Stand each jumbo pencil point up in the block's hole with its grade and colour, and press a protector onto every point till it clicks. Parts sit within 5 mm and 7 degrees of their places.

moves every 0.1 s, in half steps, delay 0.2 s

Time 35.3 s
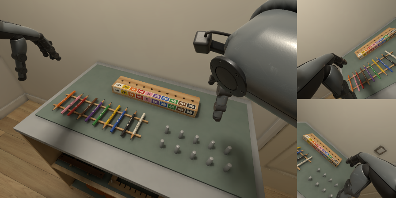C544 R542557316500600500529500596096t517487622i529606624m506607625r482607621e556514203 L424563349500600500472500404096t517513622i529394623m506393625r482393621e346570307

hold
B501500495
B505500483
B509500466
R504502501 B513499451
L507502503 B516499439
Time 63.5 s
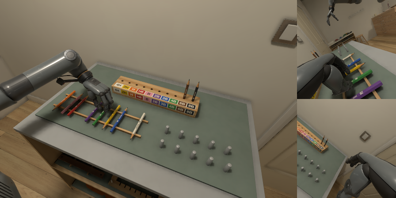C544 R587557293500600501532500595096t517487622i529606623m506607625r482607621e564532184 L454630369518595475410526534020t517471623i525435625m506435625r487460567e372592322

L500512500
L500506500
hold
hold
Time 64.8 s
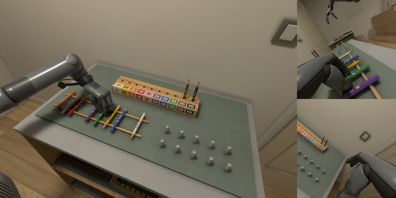C544 R587557293500600501532500595096t517487622i529606623m506607625r482607621e564532184 L454633369518595475410526534008t517467624i524443625m506442625r487460567e373592322

Lt501490497i500505498
L500496500t501490497i499507498m500505498r500500497
L502490500t501491497r500500497
L510478500506500497500m500505498r500500497
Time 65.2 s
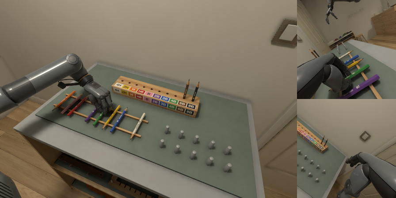C544 R587557293500600501532500595096t517487622i529606623m506607625r482607621e564532184 L454633369518595475410526534006t517465623i524442625m506442624r487460564e373592322

L525464504513502494500r500500497
L546454507524504488500
L571448511538504482500r500500497
L592442516547504477500
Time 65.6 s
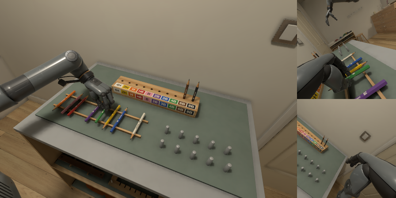C544 R587557294500600501532500595096t517487622i529606623m506607625r482607621e564532184 L460626370522596484411526538006t517465623i524443625m506443624r487459560e373592322

L602444519553504474500
L606446520556506471500r500499498
L608452520558506471500
L608460520558504471500
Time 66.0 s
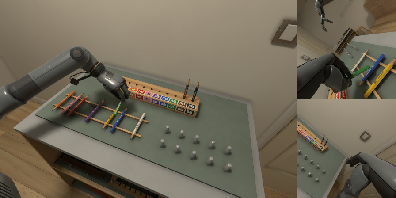C544 R587557293500600501532500595096t517487622i529606623m506607625r482607621e564532184 L482613375540590520418525552006t517465623i524443625m506443624r487459558e380595325

L609470522558504471500r500498499
L609480522560506470500
L609488524560506470500
L607494524556504471500
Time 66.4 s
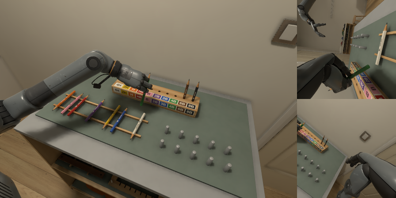C544 R587557293500600501532500595096t517487622i529606623m506607625r482607621e564532184 L507605381558563552425516564006t517465623i524443625m506443624r486457556e391600326

L603498527553504474500
L591504526545504477500
L573510525534502483500
L550512523521502491500
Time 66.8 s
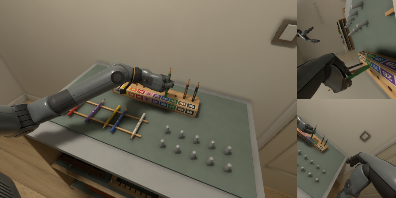C544 R587557293500600501532500595096t517487622i529606623m506607625r482607621e564532184 L529603387569527567430504571006t517465623i524443625m506443624r486457556e405602328

L527512518510502496500
L512510510
hold
hold
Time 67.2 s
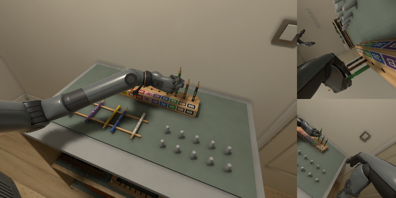C544 R587557294500600501532500595096t517487622i529606623m506607625r482607621e564532184 L537605391571517568431500572006t517465623i524443625m506443624r486457556e411600331

hold
L500500500
hold
L502500498498500502500
L502500498499500506500
L502504498
L500510498
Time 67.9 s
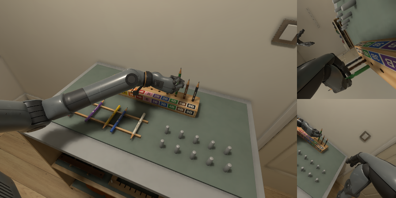C544 R587557294500600501532500595096t517487622i529606623m506607625r482607621e564532184 L537605391571519568431499572006t517465623i524443625m506443624r486457556e411600331

L500512500
L500512500
L500510500
L500512500
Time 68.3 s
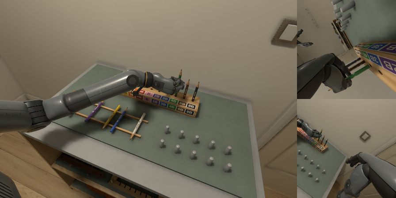C544 R587557294500600501532500595096t517487622i529606623m506607625r482607621e564532184 L537607391570520568431498572006t517465623i524443625m506443624r486457556e411600331

L500512500
L498512500
L498510500
L500510500
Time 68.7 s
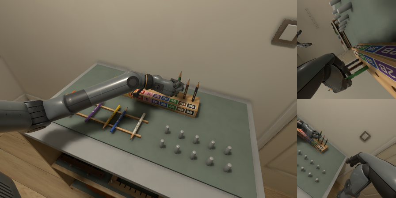C544 R587557293500600501532500595096t517487622i529606623m506607625r482607621e564532184 L537610391570520568431498572006t517465623i524443625m506443624r486457556e411601330

L500510498
L500510498
L500512500
L500512500e505506493
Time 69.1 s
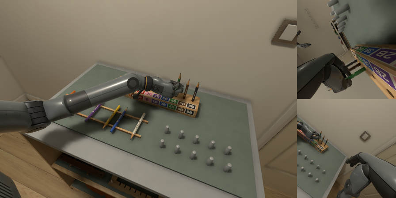C544 R587557293500600501532500595096t517487622i529606623m506607625r482607621e564532184 L537612391570520568431498572006t517465623i524443625m506443624r486457556e411601330

L500510500
L500512500
L500512500
L500510500
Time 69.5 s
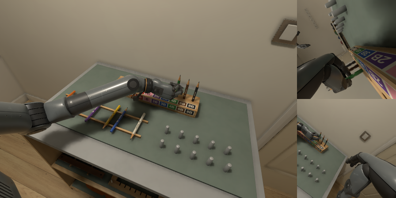C544 R587557293500600501532500595096t517487622i529606623m506607625r482607621e564532184 L537614391570520568431498572006t517465623i524443625m506443624r486457556e412602329

hold
hold
hold
L498500498t500495499i500503499m500502500
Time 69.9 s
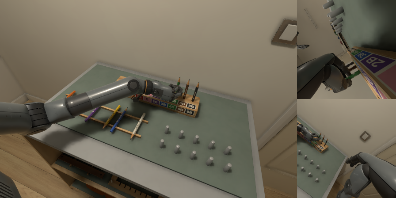C544 R587557293500600501532500595096t517487622i529606623m506607625r482607621e564532184 L537616391570520568431498572006t517465623i524443625m506443624r486457556e412602329

Lt501500500i500501500m500501500
L493498493t500501500i500499500m500499500
L486496488t500501500i500498500m500498500
L475494480494498503500t500502500i500497500m500497500
L465492471489498506500t500503500i500497500m500497500
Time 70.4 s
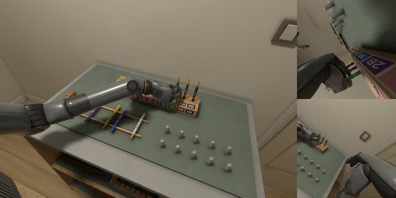C544 R587557294500600501532500595096t517487622i529606623m506607625r482607621e564532184 L536616389570520568431498572009t517467623i524442625m506441624r486457556e410602328

L456490466478498512500t500504500i501493500m500495500r500502504
L451488469466494517500r500501505
L449488473457492523500i500496499m500497500r500501505e484506488
L450490477450492528500t500501500r500501506
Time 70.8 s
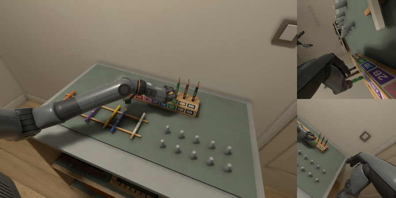C544 R587557293500600501532500595096t517487622i529606623m506607625r482607621e564532184 L526614383566537566429504570018t517470623i525436625m506437624r487458559e403604324

L452492479446492529500m500499500r500501505
L453492481444492529500r500501504
L453492481444492531500r500501502
L448494480444492531500
